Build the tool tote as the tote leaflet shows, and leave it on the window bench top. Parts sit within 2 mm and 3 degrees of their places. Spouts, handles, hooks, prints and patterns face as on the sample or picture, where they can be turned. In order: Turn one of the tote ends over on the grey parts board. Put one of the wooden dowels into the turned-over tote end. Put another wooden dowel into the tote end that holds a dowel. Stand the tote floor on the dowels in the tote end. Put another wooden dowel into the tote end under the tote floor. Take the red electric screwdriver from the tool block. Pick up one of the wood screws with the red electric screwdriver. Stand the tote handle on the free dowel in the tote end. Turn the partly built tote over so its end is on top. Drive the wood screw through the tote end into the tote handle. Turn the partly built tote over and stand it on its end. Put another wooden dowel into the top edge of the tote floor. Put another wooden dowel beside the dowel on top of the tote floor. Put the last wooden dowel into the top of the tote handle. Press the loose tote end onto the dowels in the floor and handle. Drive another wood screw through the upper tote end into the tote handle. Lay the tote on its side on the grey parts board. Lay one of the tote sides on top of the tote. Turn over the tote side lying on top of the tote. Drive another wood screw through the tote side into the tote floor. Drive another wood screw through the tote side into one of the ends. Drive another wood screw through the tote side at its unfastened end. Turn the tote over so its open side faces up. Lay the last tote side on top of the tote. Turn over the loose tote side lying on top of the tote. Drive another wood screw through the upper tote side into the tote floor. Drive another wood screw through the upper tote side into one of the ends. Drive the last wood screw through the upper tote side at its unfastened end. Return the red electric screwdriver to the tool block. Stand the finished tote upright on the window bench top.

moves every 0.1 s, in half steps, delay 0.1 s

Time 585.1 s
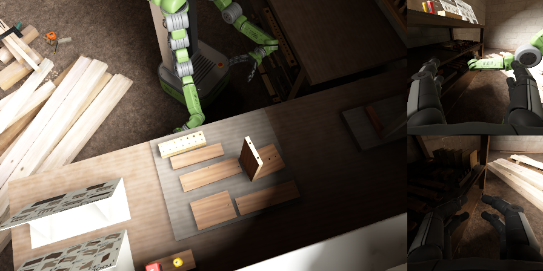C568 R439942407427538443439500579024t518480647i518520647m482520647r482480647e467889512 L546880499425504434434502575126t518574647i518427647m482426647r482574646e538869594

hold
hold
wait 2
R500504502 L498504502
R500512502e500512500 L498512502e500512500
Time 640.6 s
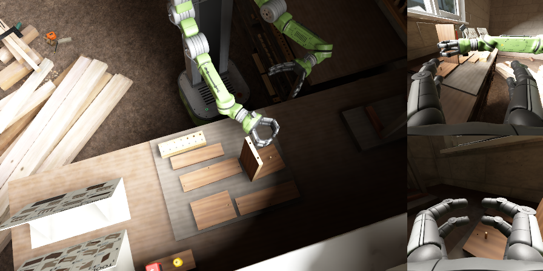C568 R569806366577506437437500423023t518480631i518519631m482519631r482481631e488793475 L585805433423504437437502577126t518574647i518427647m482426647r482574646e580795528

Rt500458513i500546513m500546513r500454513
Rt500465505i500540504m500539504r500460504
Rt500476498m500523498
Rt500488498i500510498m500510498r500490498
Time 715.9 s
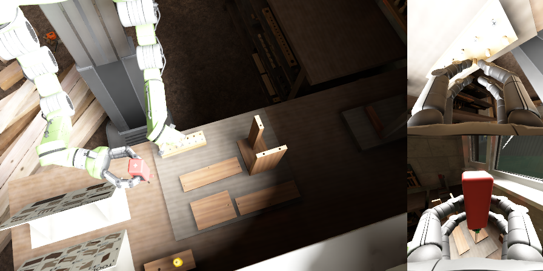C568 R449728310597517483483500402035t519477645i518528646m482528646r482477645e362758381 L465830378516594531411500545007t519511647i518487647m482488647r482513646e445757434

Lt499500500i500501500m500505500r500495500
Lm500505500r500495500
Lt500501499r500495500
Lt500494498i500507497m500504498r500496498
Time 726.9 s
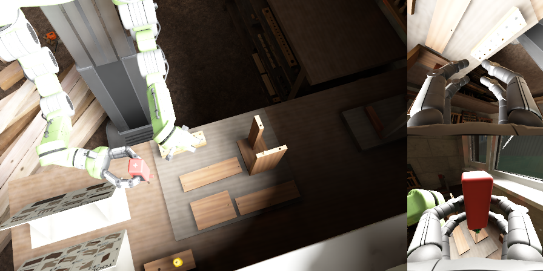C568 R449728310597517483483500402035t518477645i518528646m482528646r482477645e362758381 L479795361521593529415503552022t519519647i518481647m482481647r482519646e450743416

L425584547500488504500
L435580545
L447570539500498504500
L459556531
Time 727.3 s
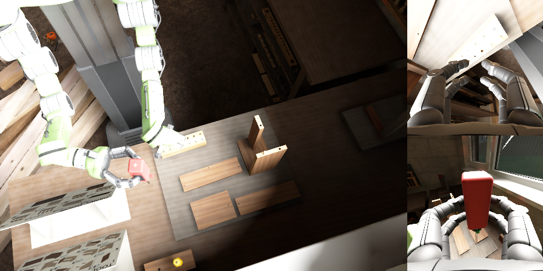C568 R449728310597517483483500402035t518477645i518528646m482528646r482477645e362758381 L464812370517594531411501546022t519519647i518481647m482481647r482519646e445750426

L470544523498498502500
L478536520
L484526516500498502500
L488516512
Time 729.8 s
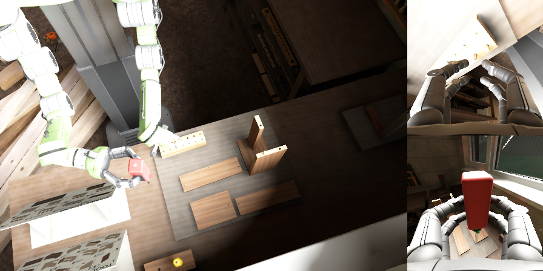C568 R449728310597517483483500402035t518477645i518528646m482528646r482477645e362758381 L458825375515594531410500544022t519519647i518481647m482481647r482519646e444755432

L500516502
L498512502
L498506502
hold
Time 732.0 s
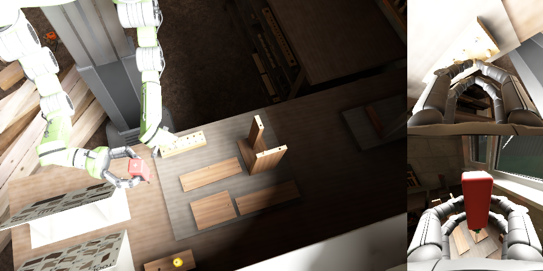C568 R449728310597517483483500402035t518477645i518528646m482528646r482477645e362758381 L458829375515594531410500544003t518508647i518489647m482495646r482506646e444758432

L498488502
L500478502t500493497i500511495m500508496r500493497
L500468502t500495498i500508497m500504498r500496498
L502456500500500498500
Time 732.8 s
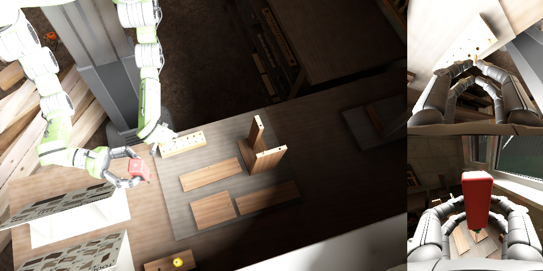C568 R449728310597517483483500402035t518477645i518528646m482528646r482477645e362758381 L459819374516594530411501546004t518509647i518489647m482494646r482507646e444753432

L579432449502534486500
L589430456504538484500i500509496m500506497r500495498
L595428466504540484500t500493497i500511496m500507497r500493497
L598430478504540488500i500512495m500508496r500492497
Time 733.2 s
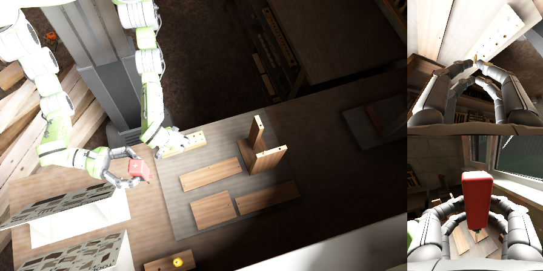C568 R449728310597517483483500402035t518477645i518528646m482528646r482477645e362758381 L476803363532591526425508565004t518509647i518489647m482495646r482507646e446751423

L602432488504538490500t500492496i500513494m500509495r500491496
L606432494504536492500t500491496i500514494m500511495r500490496
L610434498506534492500t500490495i500516493m500512494r500488494
L612440500506530494500r500488495
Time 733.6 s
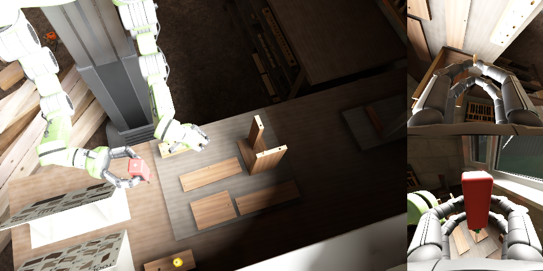C568 R449728310597517483483500402035t518477645i518528646m482528646r482477645e362758381 L498789359544588519446509584003t518508647i518490647m482495646r482507646e450753419

L614444500504528498500
L616446502504526502500r500489495
L618450500504522504500
L620458496502520506500
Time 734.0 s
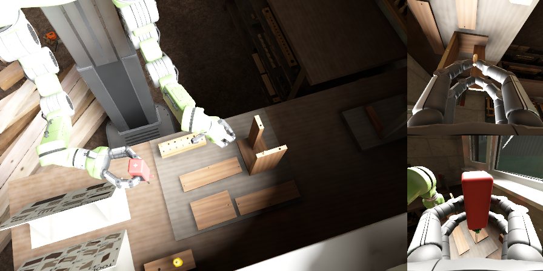C568 R449728310597517483483500402035t518477645i518528646m482528646r482477645e362758381 L519778358548587513462507592003t518508647i518490647m482495646r482506646e459752413

L620464492502518508500
L620472484500512510500
L616478474500506512500
L605486470498498512500
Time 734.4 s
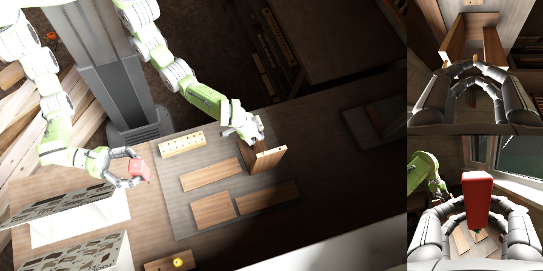C568 R449728310597517483483500402035t518477645i518528646m482528646r482477645e362758381 L545770356544589510475502597003t518508647i518490647m482495646r482506646e475744404

L587494470496494510500
L562498473496492508500
L542500479498494504500
L524500484498496502500
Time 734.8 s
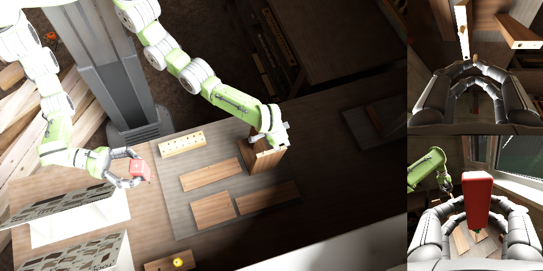C568 R449728310597517483482500402035t518477645i518528646m482528646r482477645e362758381 L567768349534593510472500596003t518508647i518490647m482495646r482506646e492730395

L512500490
Lt500492497i500513495m500510496r500491496e512510490
Re502496496 Lt500495498i500509497m500506498r500495498e506516494
Li500508497m500504498r500496498
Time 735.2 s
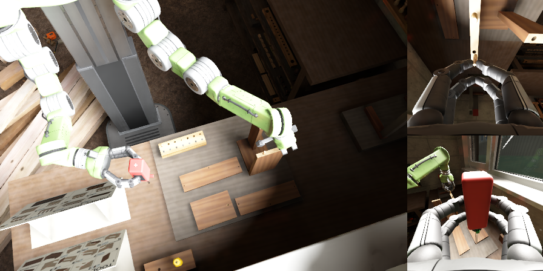C568 R449728310597517483483500402035t518477645i518528646m482528646r482477645e362758381 L571768347533594511470500595003t518508647i518489647m482495646r482506646e496726392

Lm500505498
hold
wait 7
L494496502
hold
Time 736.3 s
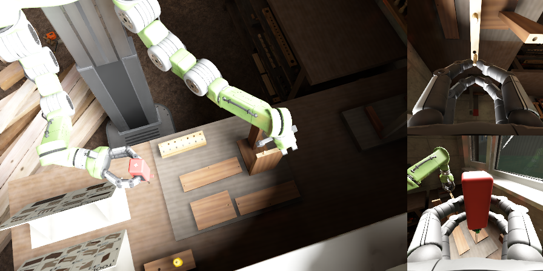C568 R449728310597517483483500402035t518477645i518528646m482528646r482477645e362758381 L571769347533594510470500595004t518509647i518489647m482494646r482507646e496728392

Ri499446467m499446467r499549466
Ri499446467m499446467r499549466
Ri499446467m499446467r499549466
Rt501538478i499446467m499446467r499549466 L498500502
Ri499446467m499446467r499549466
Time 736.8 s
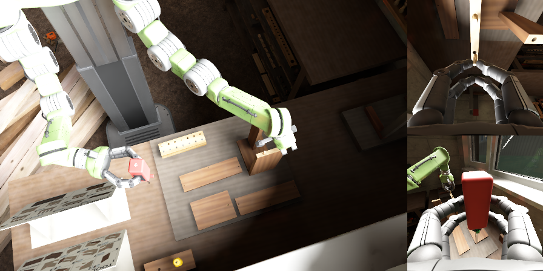C568 R449728310597517483483500402035t518477645i518528646m482528646r482477645e362758382 L571768347533594510470500595004t518509647i518489647m482494646r482507646e496728392

Ri499446467m499446467r499549466 L496502502
Ri499446467m499446468r499549466 L496504500
Rt499538479i499446467m499446467r499549466 L496506500
Ri499446467m499446467r499549466 L496506500
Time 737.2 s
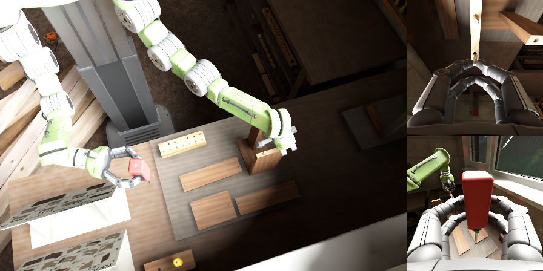C568 R449728310597517483483500402035t519477645i518528646m482528646r482477645e362758382 L571770346533594510470500595004t518509647i518489647m482494646r482507646e496729392

L496508502
L496508502
L496506504
Li499509497r500495498
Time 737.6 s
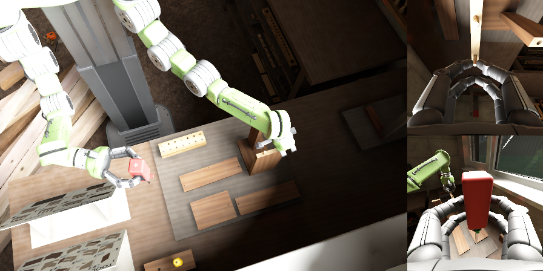C568 R449728310597517483483500402035t518477645i518528646m482528646r482477645e362758382 L571772346533594510470500595004t518509647i518489647m482494646r482507646e495730392

Lt500493497i499510496m500507497r500493497
Lt500492497i499512495m500508496r500492497
Lt500491496i499513494m500510495r500491496
L496500502i499514494m500511495r500490496
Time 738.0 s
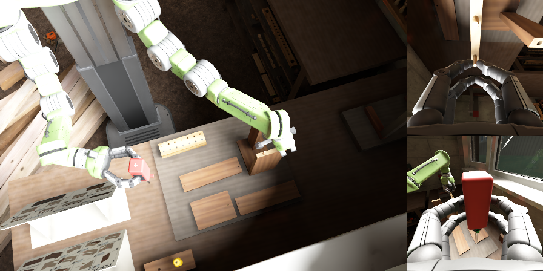C568 R449728310597517483483500402035t518477645i518528646m482528646r482477645e362758382 L571772346533594510470500595003t518509647i518490647m482495646r482507646e495730392

Lt500490495i499515493m500512494r500488494
Li499515494r500488495
Ri499446467m499446467r499549466 Li499515494
Li499515494r500489495
Lt500492497i499512495m500509496r500492496
Ri499446467m499446467r499549465 Lt500497499i500504499m500503499r500497499
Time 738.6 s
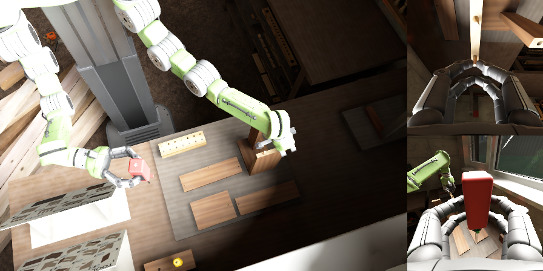C568 R449728310597517483483500402035t518477645i518528646m482528646r482477645e362758381 L571772346533594510470500595003t518508647i518490647m482495646r482506646e495730392

Ri499446467m499446467r499549465 Lt500501500i500499500m500499500r500501500
Ri499446467m499446467r499549466 Lt500501500m500499500r500501500
Ri499446467m499446467r499549466 Lt500502500i500498500m500498500r500502500
Ri499446467m499446467r499549466 Lt500502500i500498500m500498500r500502500
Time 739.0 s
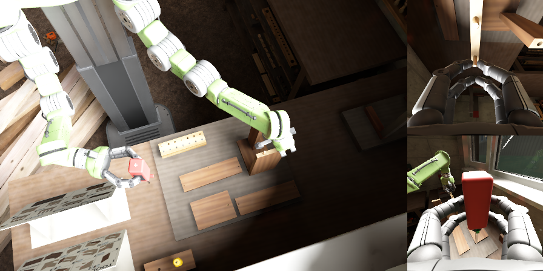C568 R449728310597517483483500402035t518477645i518528646m482528646r482477645e362758381 L571772346533594510470500595006t518510647i518488647m482493646r482508646e495730392

Ri499446467m499446467r499549465 Lt500506500i500494500m500493500r500506500
Ri499446467m499446467r499549465 Lt500508499i500493499m500489500r500509500
Ri499446467m499446467r499549465 Lr500508500
Ri499446467m499446467r499549466 Li500497500r500506501
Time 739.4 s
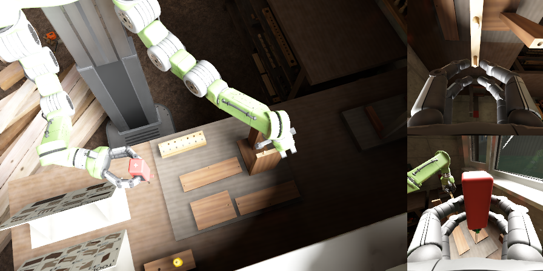C568 R449728310597517483483500402035t518477645i518528646m482528646r482477645e362758382 L571772346533594510470500595016t518516647i518484647m482488646r482513646e495730392

Ri499446467m499446467r499549466
Ri499446467m499446467r499549465
Ri499446467m499446467r499549465 Lr500501500
Ri499446467m499446467r499549465
Ri499446467m499446467r499549465 L496496504
Ri499446467m499446467r499549465 L496490504
Ri499446467m499446467r499549465 L496480504
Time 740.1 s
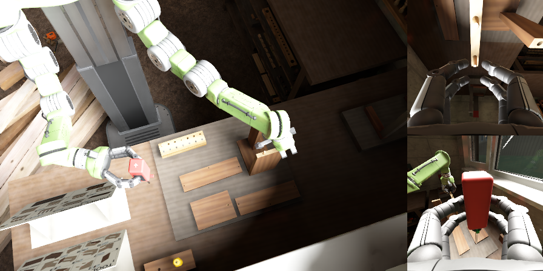C568 R449728310597517483483500402035t518477645i518528646m482528646r482477645e362758382 L571772346533594510470500595023t518519646i518481647m482482646r482519647e495730392

Ri499446467m499446467r499549465 L494466502
Ri499446467m499446467r499549465 L484456502500498500500
Ri499446467m499446467r499549465 L458458501
Ri499446467m499446467r499549465 L430466501500496500500
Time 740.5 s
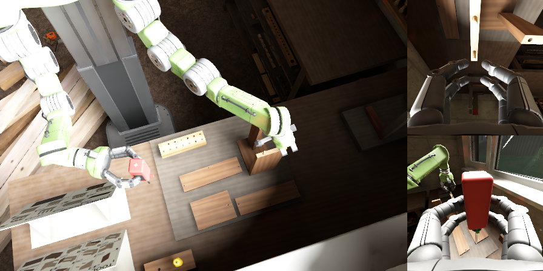C568 R449728310597517483483500402035t518477645i518528646m482528646r482477645e362758382 L570766347533594510470500595023t518519646i518481647m482482646r482519647e495727392

Ri499446467m499446467r499549465 L402486502500494502500
Ri499446467m499446467r499549465 L384504504500492502500
Ri499446467m499446467r499549465 L376522510500484502500e430534521
Ri499446467m499446467r499549465 L376530512502474502500e432530519
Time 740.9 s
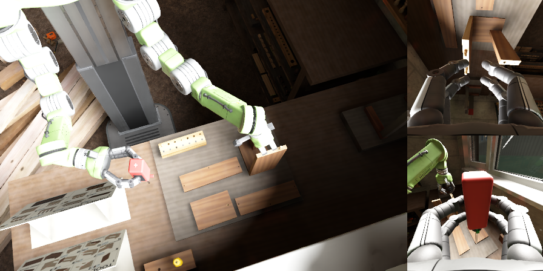C568 R449728310597517483483500402035t518477645i518528646m482528646r482477645e362758382 L549764347533594511465501594023t518519646i518481647m482482646r482519647e484731395

Ri499446467m499446467r499549465e502506494 L380540516502460502500e436510521
Ri499446467m499446467r499549465 L382546516502450502500
Ri499446467m499446467r499549465 L384552518502446502500
Ri499446467m499446467r499549465 L386552522500446502500
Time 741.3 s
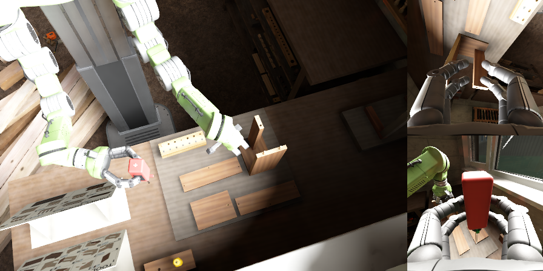C568 R449728310597517483483500402035t518477645i518528646m482528646r482477645e362759381 L527771349528594519443501582023t518519646i518481647m482482646r482519647e469735400

Ri499446467m499446467r499549465 L388556524500448502500e458504525
Ri499446467m499446467r499549465 L390558526500450502500e462518523
Ri499446467m499446467r499549465 L392564526502458502500e464526525
Ri499446467m499446467r499549465e502498496 L393566528502466502500e463532531
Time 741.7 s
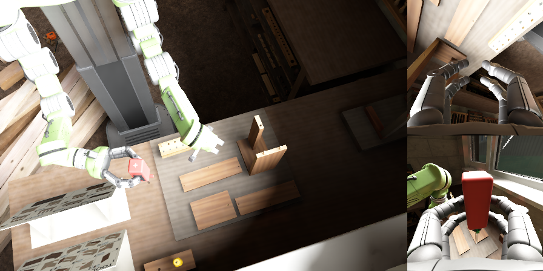C568 R449728310597517483483500402035t518477645i518528646m482528646r482477645e362759381 L501784355519594528415501553023t518519646i518481647m482482646r482519647e459736406

Ri499446467m499446467r499549465 L393568530500478502500
Ri499446467m499446467r499549465 L395568532500488502500
Ri499446467m499446467r499549465 L397572536500496502500
Ri499446467m499446467r499549465 L401574538500500502500
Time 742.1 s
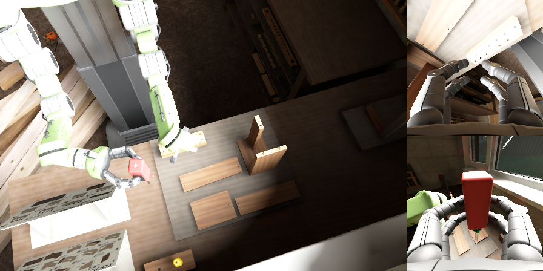C568 R449728310597517483483500402035t518477645i518528646m482528646r482477645e362759381 L479798361514594531409500541023t518519646i518481647m482482646r482519647e451743415

Ri499446467m499446467r499549465 L407574538500502502500
Ri499446467m499446467r499549465 L413572536500504502500
Ri499446467m499446467r499549465 L427564533
Ri499446467m499446467r499549465 L441554529500502500500
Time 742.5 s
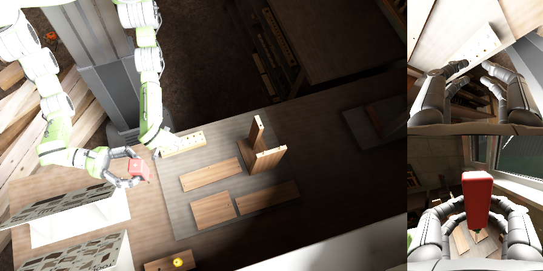C568 R449728310597517483483500402035t518477645i518528646m482528646r482477645e362759381 L462812367515594530410500543023t518519646i518481647m482482646r482519647e445750425

Ri499446467m499446467r499549465 L456542523
Ri499446467m499446467r499549465 L468530517500502502500
Ri499446467m499446467r499549465 L480520514
Ri499446467m499446467r499549465 L488512510
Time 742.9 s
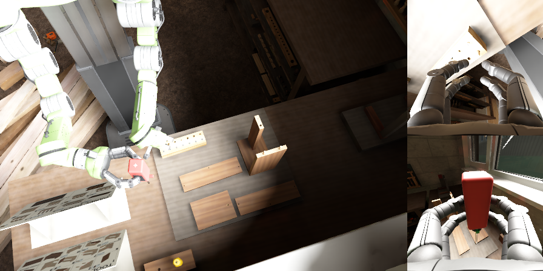C568 R449728310597517483483500402035t518477645i518528646m482528646r482477645e362759381 L452822372515594531410500544023t518519646i518481647m482482646r482519647e444753430

Ri499446467m499446467r499549465
Ri499446467m499446467r499549465
Rt500538478i499446467m499446467r499549465
Ri499446467m499446467r499549465
Ri499446467m499446467r499549465 L498498502
Ri499446467m499446467r499549465
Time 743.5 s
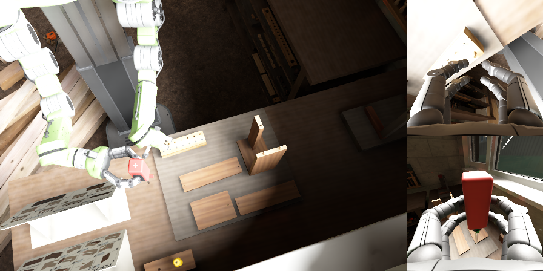C568 R449728310597517483483500402035t518477645i518528646m482528646r482477645e362759381 L450823373515594531410500545023t518519646i518481647m482482646r482519647e443754430

Ri499446467m499446467r499549465
Ri499446467m499446467r499549465
Ri499446467m499446467r499549465
Ri499446467m499446467r499549465
Ri499446467m499446467r499549465
Ri499446467m499446467r499549465
Ri499446467m499446467r499549465
Ri499446467m499446467r499549465
Ri499446467m499446467r499549465 L500500502
Ri499446467m499446467r499549465 L502500502
Ri499446467m499446467r499549465
Ri499446467m499446467r499549465
Ri499446467m499446467r499549465
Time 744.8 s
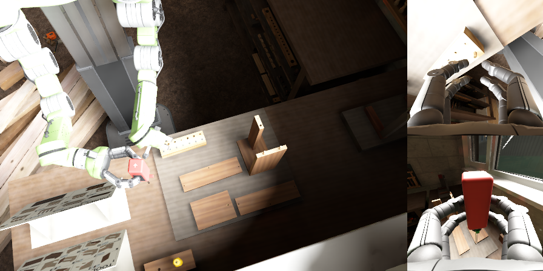C568 R449728310597517483483500402035t518477645i518528646m482528646r482477645e362759381 L450823373515594531410499545023t518519646i518481647m482482646r482519647e443754430

Ri499446467m499446467r499549465
Ri499446467m499446467r499549465 L500502502
Ri499446467m499446467r499549465 L500506504
Ri499446467m499446467r499549465 L500510504
Ri499446467m499446467r499549465 L500516504500500498500
Ri499446467m499446467r499549465 L500520504
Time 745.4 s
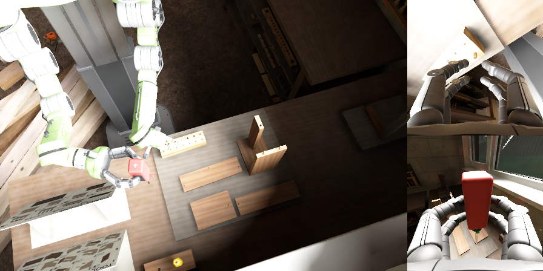C568 R449728310597517483483500402035t518477645i518528646m482528646r482477645e362759381 L451825373515594531410499545023t518519646i518481647m482482646r482519647e443754430

Ri499446467m499446467r499549465 L498520504
Ri499446467m499446467r499549465 L498514502
Ri499446467m499446467r499549465 L500510502
Ri499446467m499446467r499549465 L500504502
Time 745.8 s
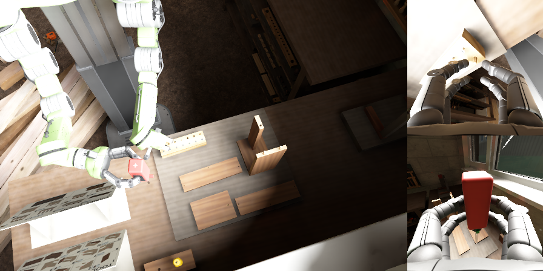C568 R449728310597517483483500402035t518477645i518528646m482528646r482477645e362759381 L451829373516594531410500545023t518519646i518481647m482482646r482519647e443756430

Ri499446467m499446467r499549465
Ri499446467m499446467r499549465
Ri499446467m499446467r499549465
Ri499446467m499446467r499549465
Ri499446467m499446467r499549465 Lt500496501i500506500m500504501r500495500
Ri499446467m499446467r499549465
Ri499446467m499446467r499549465 Lt500496500m500505500r500495500
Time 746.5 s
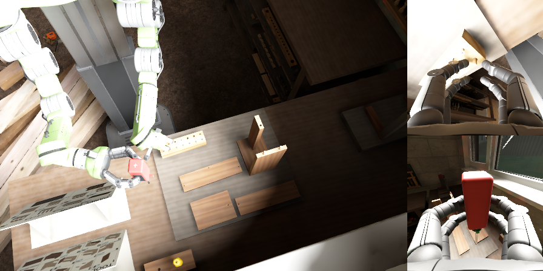C568 R449728310597517483483500402035t518477645i518528646m482528646r482477645e362759381 L451830373516594531410500545021t518519646i518481647m482482646r482518647e443756430

Ri499446467m499446467r499549465 Lt500494500i500506500m500506500r500495500
Ri499446467m499446467r499549465 Li500506500m500506500r500495500
Ri499446467m499446467r499549465 Lt500495500i500506500m500506500r500495500
Ri499446467m499446467r499549465 Lt501495500i500506500m500506500r500495500
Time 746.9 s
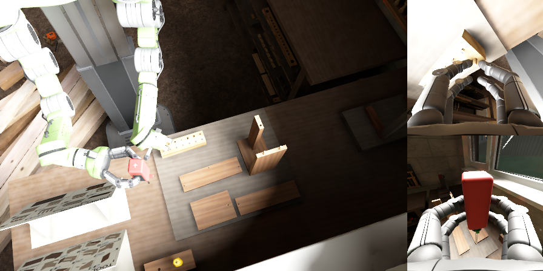C568 R449728310597517483483500402035t518477645i518528646m482528646r482477645e362759381 L451829373516594531410500545008t518512647i518488647m482488647r482512647e443756430

Ri499446467m499446467r499549465 Lt501499500i500501500m500506500r500495500
Ri499446467m499446467r499549465 Li500501499r500495500
Ri499446467m499446467r499549465 Lt500495498i500508497m500505498r500495498
Ri499446467m499446467r499549465 Lt500491496i500513494m500509494r500491495
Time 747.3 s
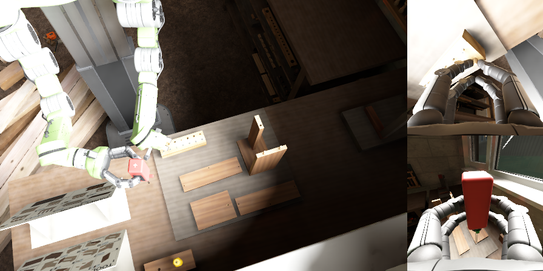C568 R449728310597517483483500402035t518477645i518528646m482528646r482477645e362759381 L451829373516594531410500545006t519511647i518489648m482494648r482508647e443756430

Ri499446467m499446467r499549465 Lt500489495i500516493m500513492r500488493
Ri499446467m499446467r499549465
Ri499446467m499446467r499549465 Lr500488494
Ri499446467m499446467r499549465
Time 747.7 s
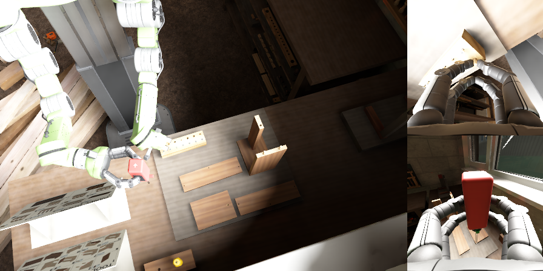C568 R449728310597517483483500402035t518477645i518528646m482528646r482477645e362759381 L451830373515594531410500545003t519509647i518491647m482495646r482506646e443756430

Ri499446467m499446467r499549465
Ri499446467m499446467r499549465
Ri499446467m499446467r499549465 L498496502
Ri499446467m499446467r499549465 L498492502
Ri499446467m499446467r499549465 L500484502
Ri499446467m499446467r499549465 L500474502e500498502
Ri499446467m499446467r499549465 L500464502e500500504
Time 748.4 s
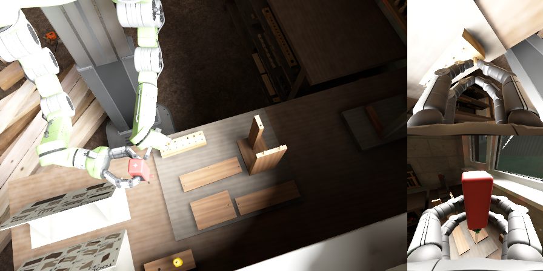C568 R449728310597517483483500402035t518477645i518528646m482528646r482477645e362759381 L451828373515594531410500545003t519509647i518491647m482495646r482506646e443756430

Ri499446467m499446467r499549465 L504456500e500498502
Ri499446467m499446467r499549465 L520454496498500500500e502494498
Ri499446467m499446467r499549465e500498498 L546458491498502500500e506496494
Ri499446467m499446467r499549465 L574462483498502498500
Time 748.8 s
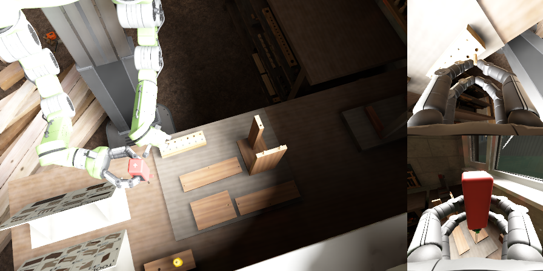C568 R449728310597517483483500402035t518477645i518528646m482528646r482477645e363759380 L452820373515594530411501545003t519509647i518491647m482495646r482506646e444755431

Ri499446467m499446467r499549465 L598466478496502498500i501515494
Ri499446467m499446467r499549465 L612464474496502498500i501515494
Ri499446467m499446467r499549465 L617458472496502498500t499490496i501515494
Ri499446467m499446467r499549465 L614452474496502496500i501515493
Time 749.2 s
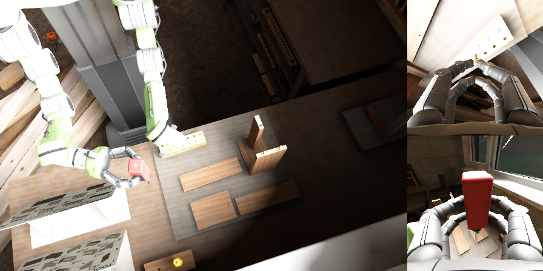C568 R449728310597517483483500402035t518477645i518528646m482528646r482477645e363759381 L472812368516595527411502546003t519509647i518491647m482495646r482506646e447755427

Ri499446467m499446467r499549465 L612446476496504496500i501515493
Ri499446467m499446467r499549465 L610440478496506496500i502515493
Ri499446467m499446467r499549465 L608436480496506496500i501515493
Ri499446467m499446467r499549465 L606434484498508498500i501515493
